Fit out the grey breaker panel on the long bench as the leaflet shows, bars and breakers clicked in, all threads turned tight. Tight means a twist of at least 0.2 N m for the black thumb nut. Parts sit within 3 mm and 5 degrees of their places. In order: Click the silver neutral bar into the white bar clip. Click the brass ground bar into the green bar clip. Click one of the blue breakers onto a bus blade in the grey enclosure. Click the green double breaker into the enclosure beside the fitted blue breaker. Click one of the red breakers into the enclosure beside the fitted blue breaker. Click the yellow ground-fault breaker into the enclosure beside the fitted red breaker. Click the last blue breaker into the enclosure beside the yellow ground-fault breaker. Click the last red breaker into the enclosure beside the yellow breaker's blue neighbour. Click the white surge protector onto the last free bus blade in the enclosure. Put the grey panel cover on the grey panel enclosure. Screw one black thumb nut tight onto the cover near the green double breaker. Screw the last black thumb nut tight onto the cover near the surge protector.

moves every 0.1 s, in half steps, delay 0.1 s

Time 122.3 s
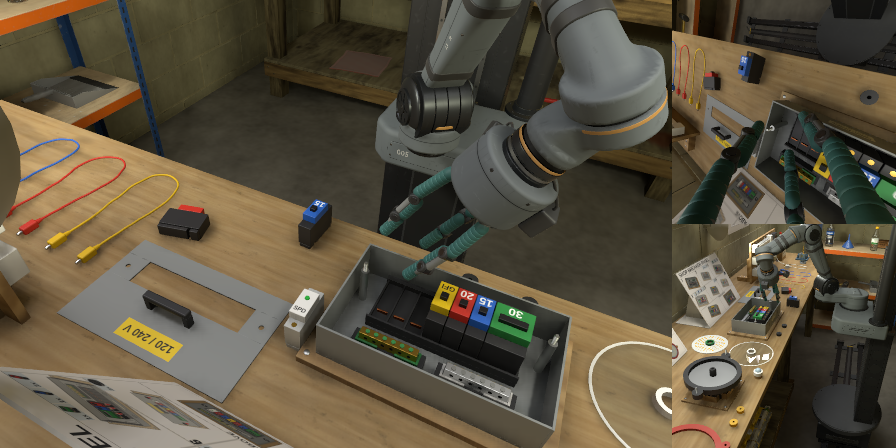C541 R527609368454586523577526558062e550523404

R431502585502502501500e445480572
R429502584500504500500e447484572
R429502584
R433502583
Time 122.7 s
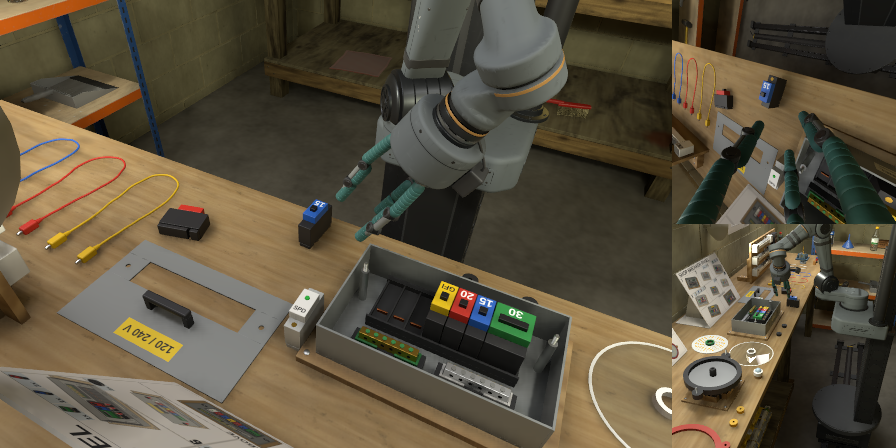C541 R514609384454586523578526557062e541519417

R436504580502502499500
R448512560
R465518538502504501500
R485514517
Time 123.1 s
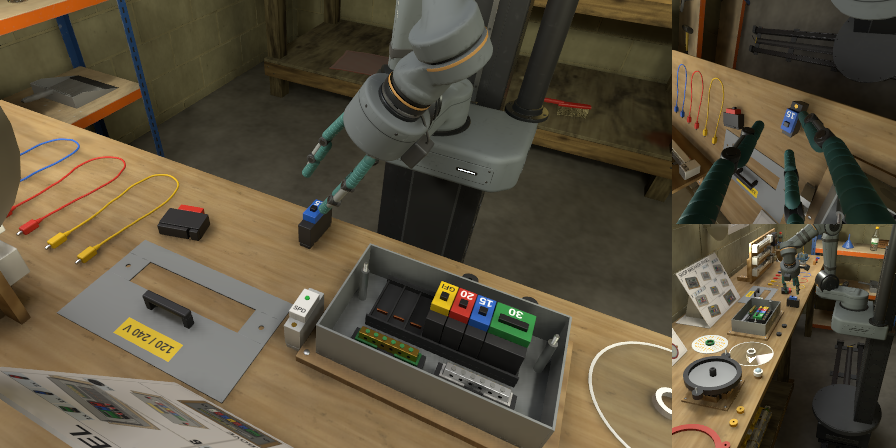C541 R501611399455586524579525556062e534517432

hold
R500500500
hold
R498502499
R491514502
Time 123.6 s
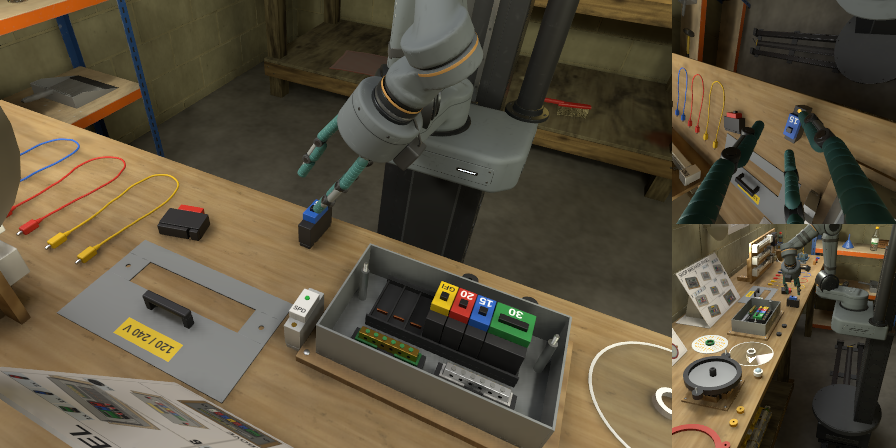C541 R500612400455586525579526555062e533517432

R484526504
R481530507
R483530510498498499500
R488524507
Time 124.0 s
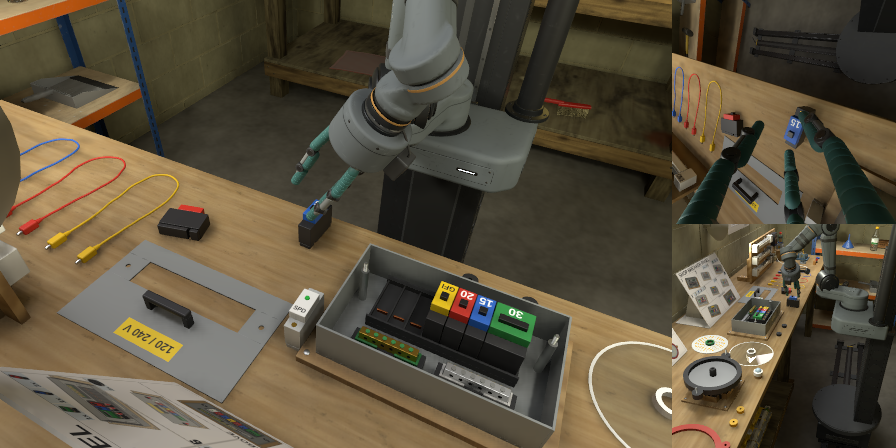C541 R497617401455586525579525555062e532518430

R490518506
R493512502500500500500
R495508503
R498504501
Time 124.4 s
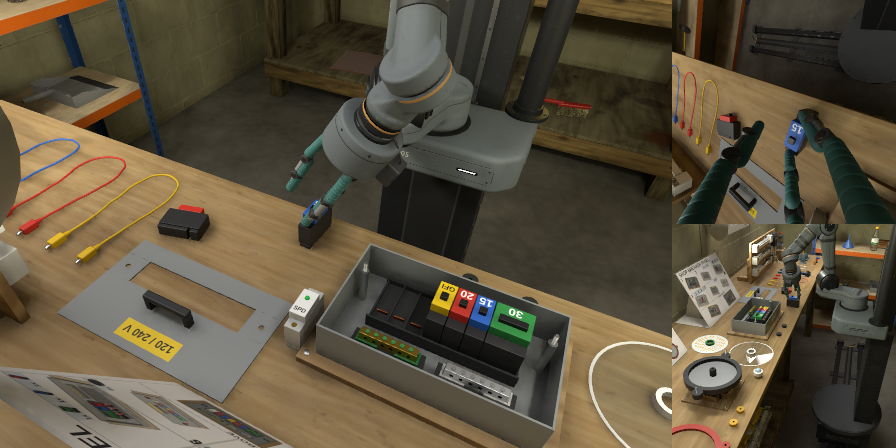C541 R495621402455586525579526556062e531518429

hold
hold
R500500500500500500480
hold
hold
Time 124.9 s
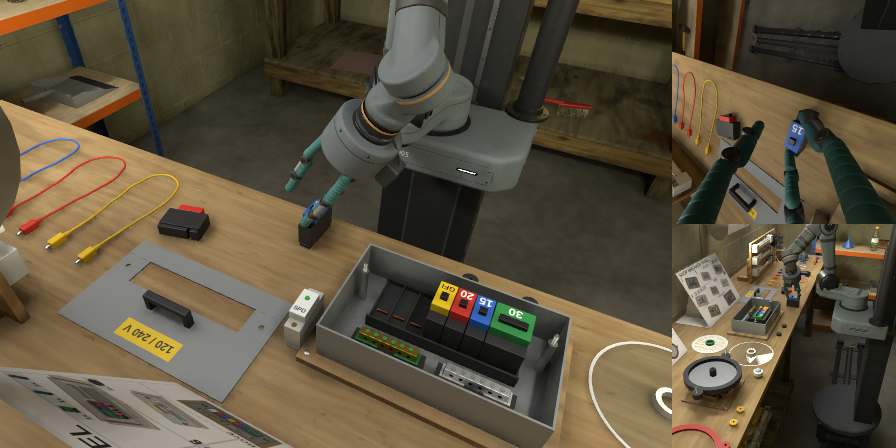C541 R495622403455586524579526556060e531518429

hold
hold
hold
hold
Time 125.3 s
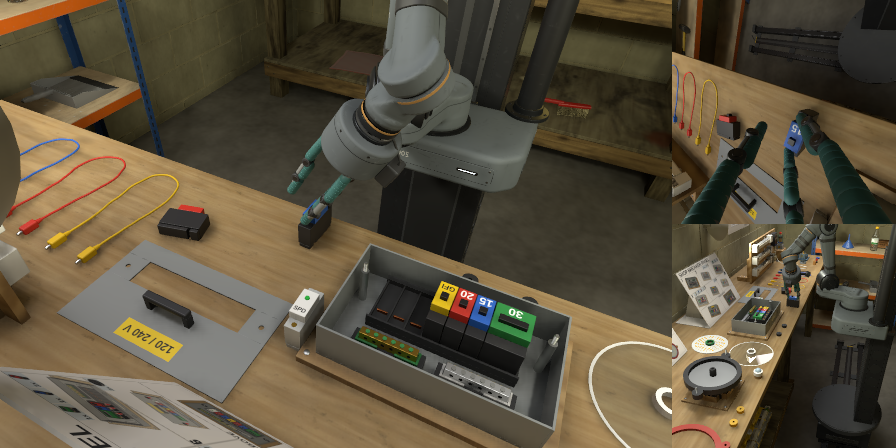C541 R495622403455586524579526556052e531518429

hold
hold
hold
R500478500
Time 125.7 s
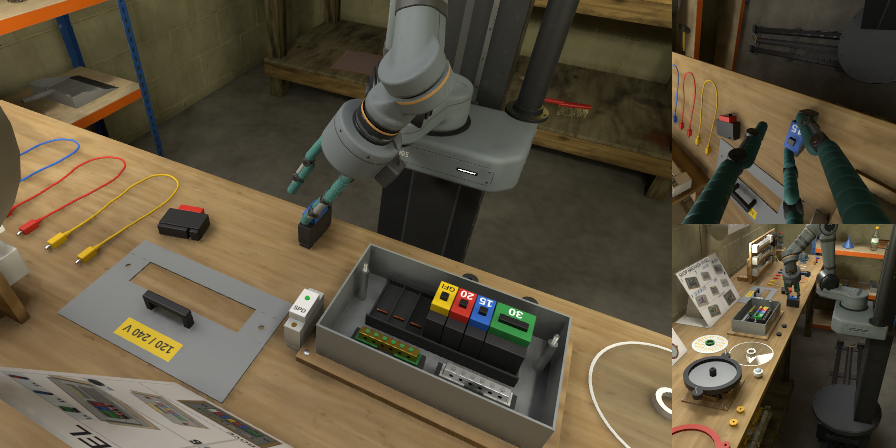C541 R495622403455586524579526556051e531518428

R500454500
R502426501
R502408501
R509402490
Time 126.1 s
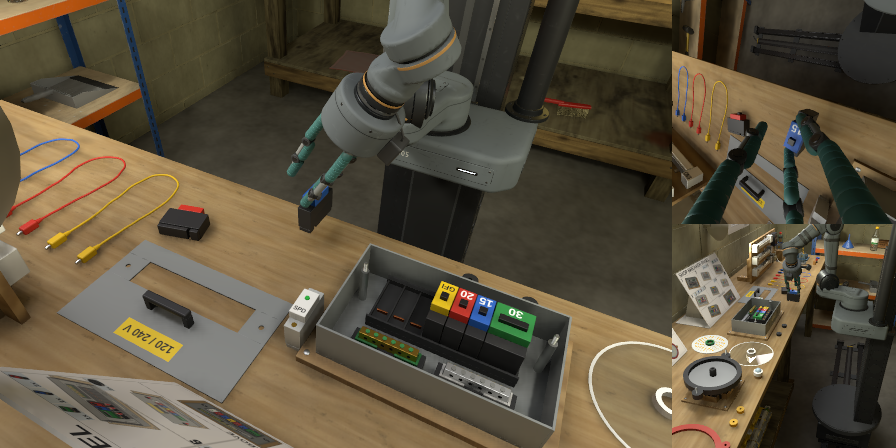C541 R495610403455586524579526556051e531517436

R518410478
R536438454
R552466433501498502500
R562488419
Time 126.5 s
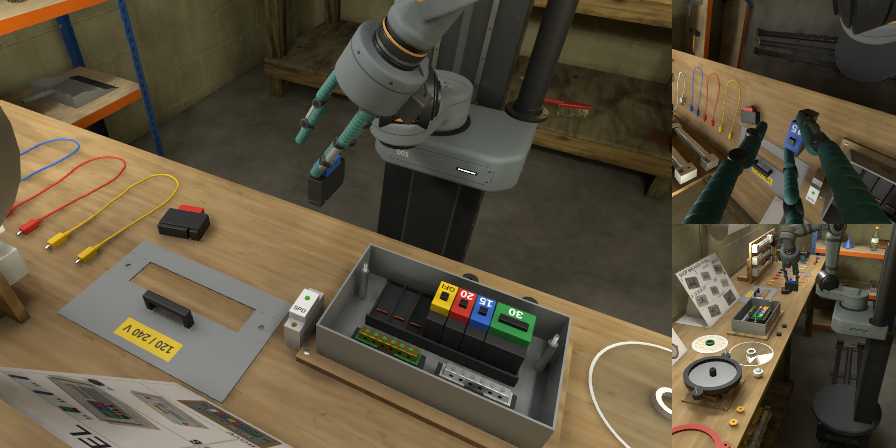C541 R500593396455586524579526556051e533517438

R564498418
R564500420500498500500
R562500419
R564500420
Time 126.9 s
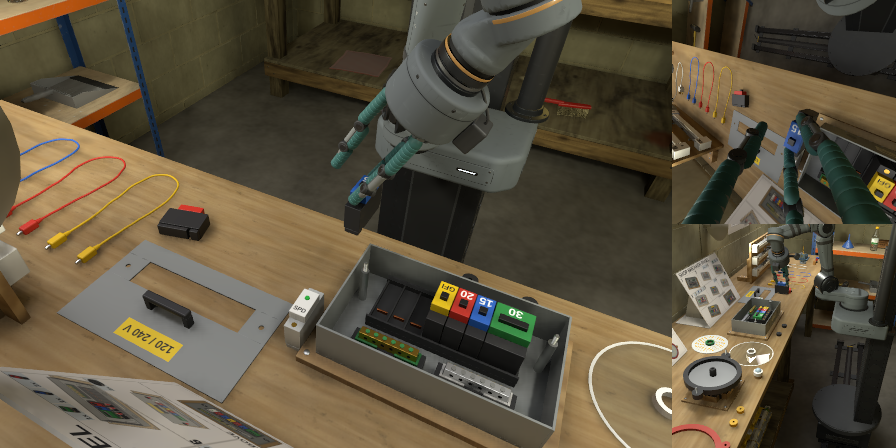C541 R514593378454585525578525557051e540518421

R564502420498498499500
R563508422
R558522427
R540552447
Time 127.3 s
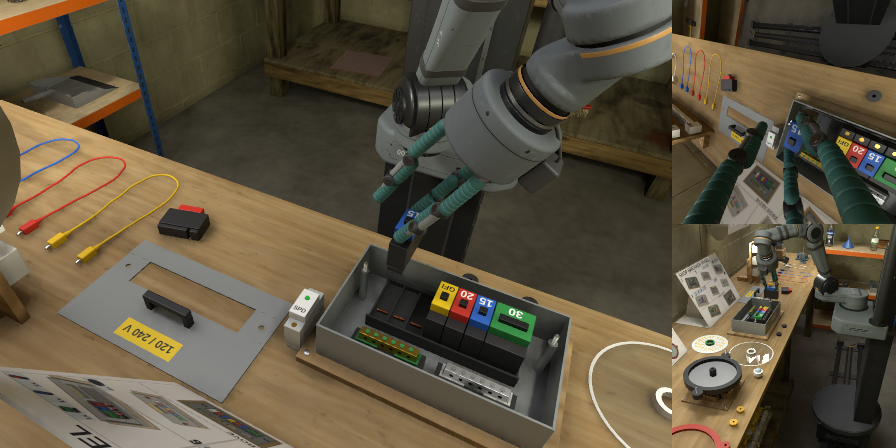C541 R529595360454586524578525557051e551525399

R521578468498496499500
R507576489
R501556498
R499530502
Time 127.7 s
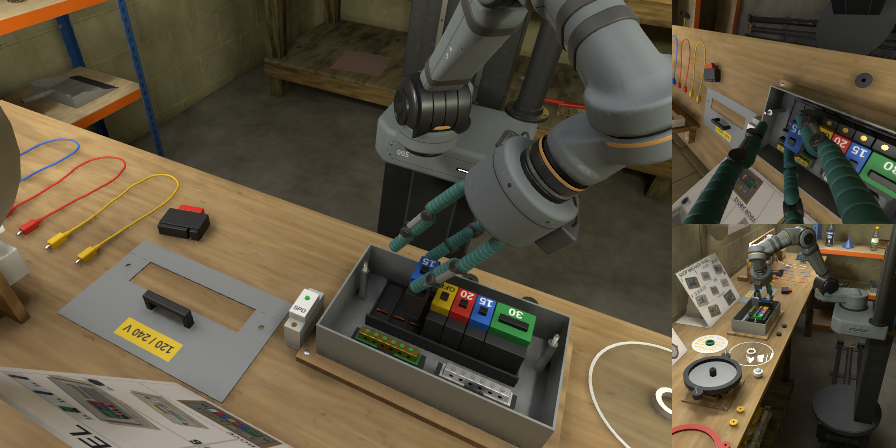C541 R532609356453585523577526558051e553528394

R499510502
hold
hold
R505500497
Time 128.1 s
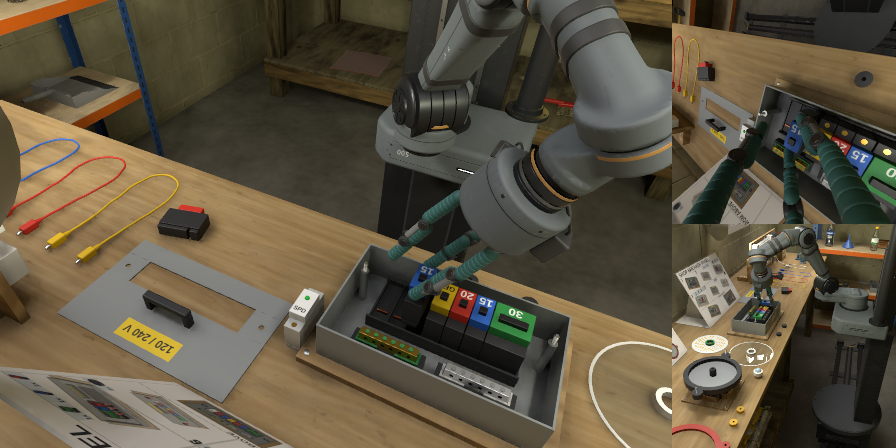C541 R532611356454586523577526558051e552528394

R512504493502502501500
R510508494
R502512499
R500512500
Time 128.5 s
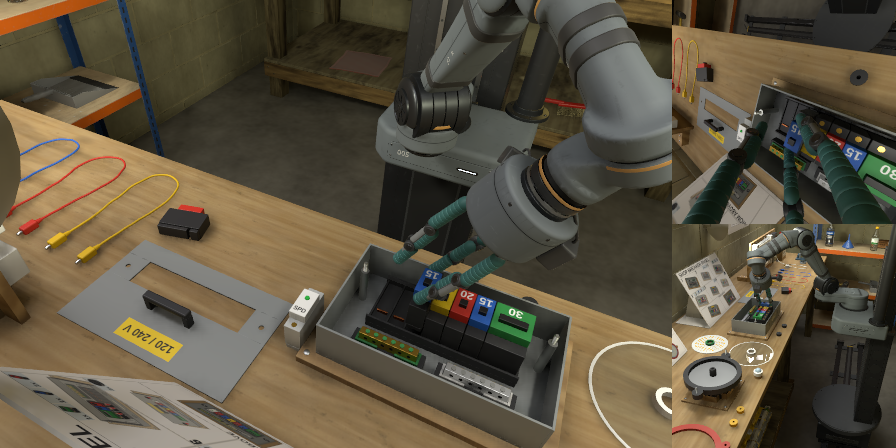C541 R534613355454585524578525558051e554530392

R499510502
R500510500
R500510500
R500506500
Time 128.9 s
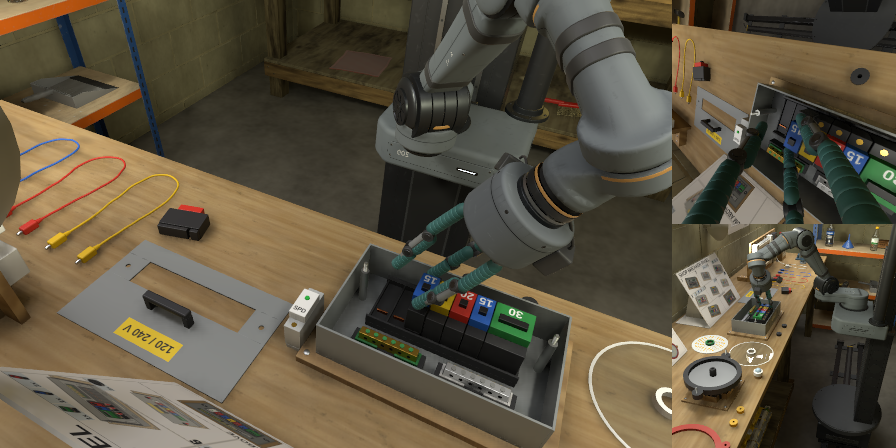C541 R534615355454586524578525558051e554530391

hold
hold
R500506500
R500510500
R500514500
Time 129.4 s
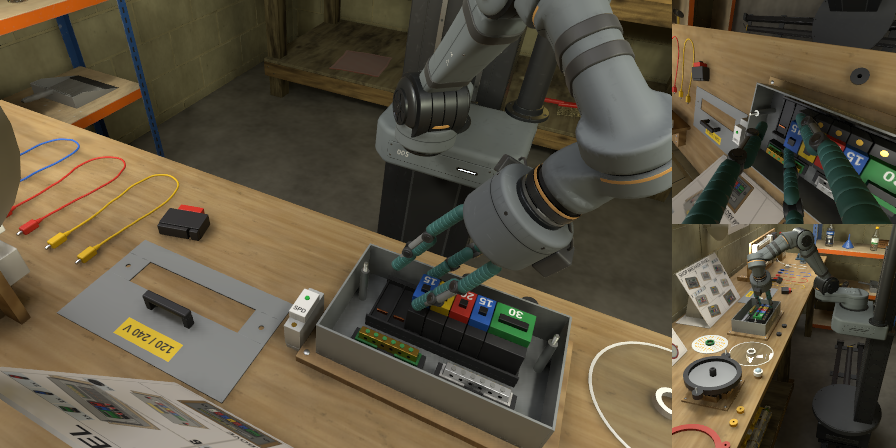C541 R534615355454586524578526558051e554530391

R500520500
R500520500
R500522500501500498500
hold
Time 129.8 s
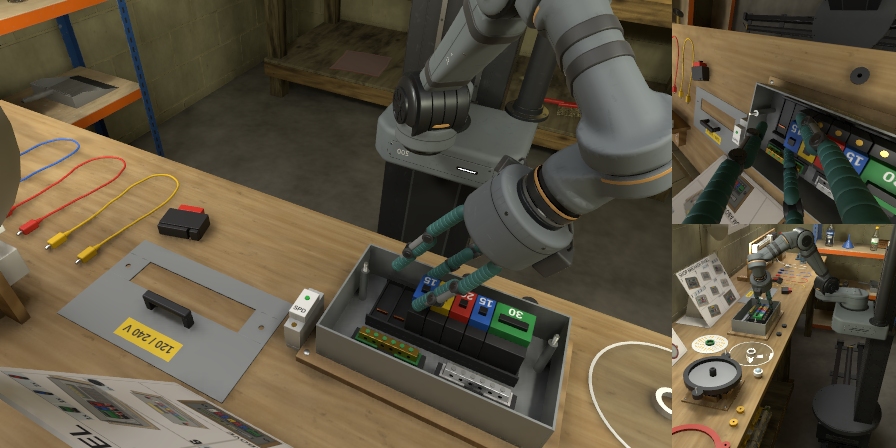C541 R534615355454586523578526558051e554530390

hold
R500516500
R500508500
R500502500
R500496500
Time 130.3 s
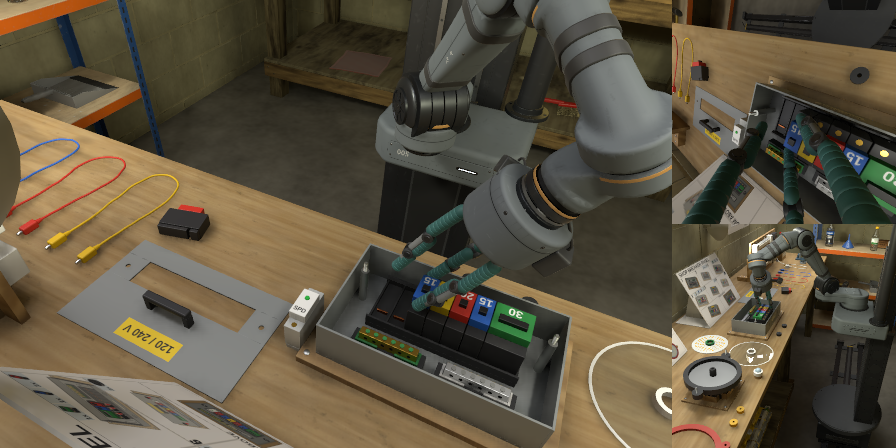C541 R534616355454586523578526558051e554530391

R500494500502500501500
hold
hold
R500496500502500501510
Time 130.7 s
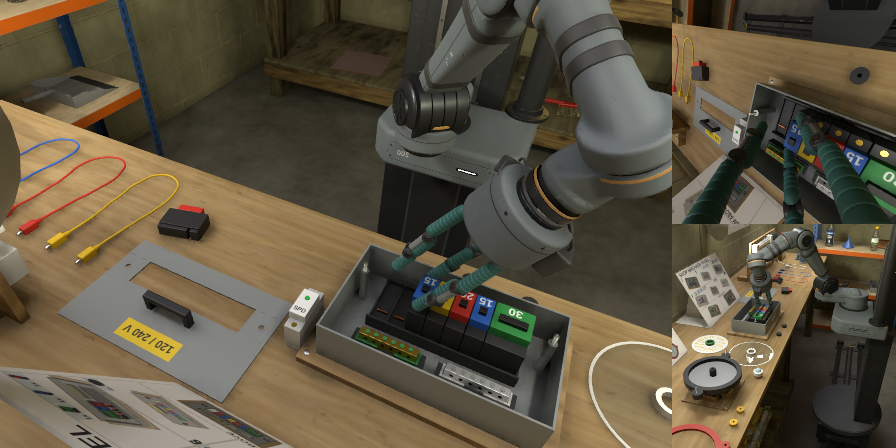C541 R534615355454586523578526558051e554530391

R500498500
hold
hold
hold
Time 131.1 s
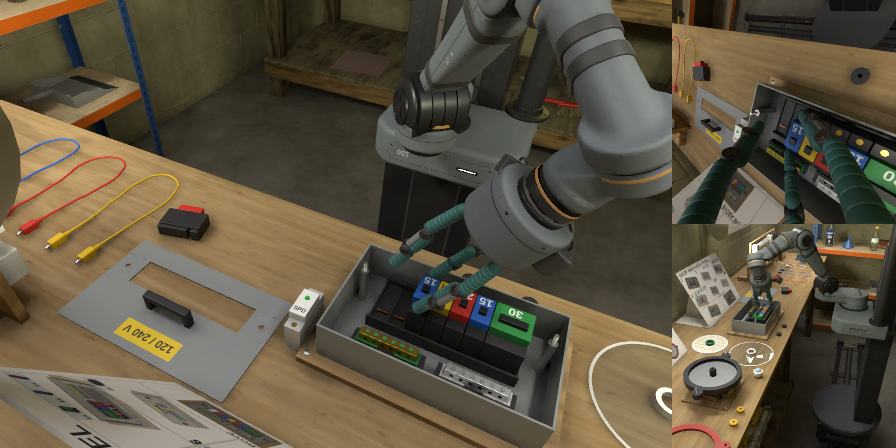C541 R534615355454586524577526558062e554530391

hold
R502480499
R499464502499500498500
R470468525491500495500
R433484548483502495500
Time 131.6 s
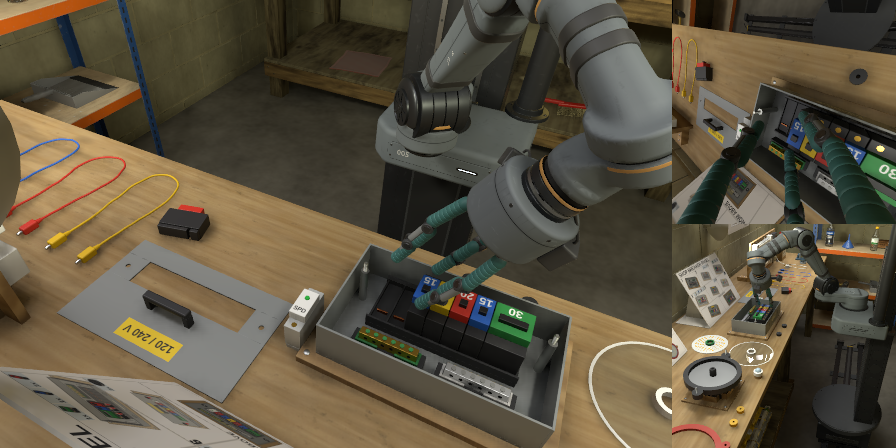C541 R534611355455586523578525558062e554529392

R413496559477502494500
R413504559477502492500
R416506558479502492500
R416506558479502492500
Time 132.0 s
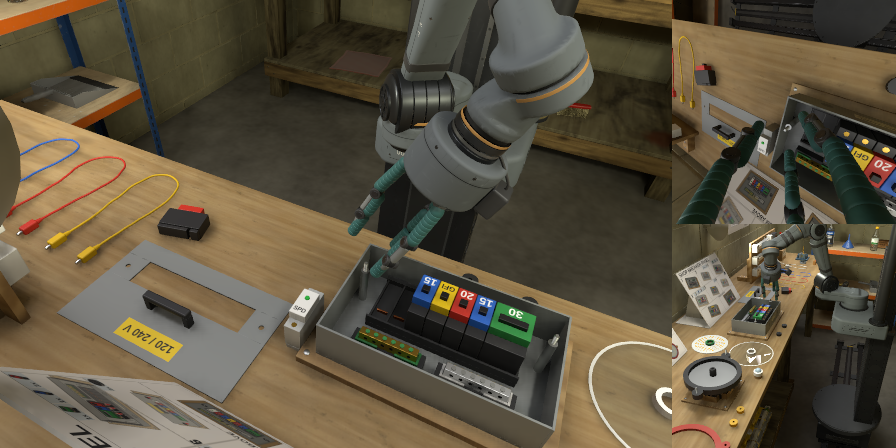C541 R518610366459591510579530553062e540520413

R413506559477502492500
R413506559478504490500
R416504558480504490500
R416504558479502492500
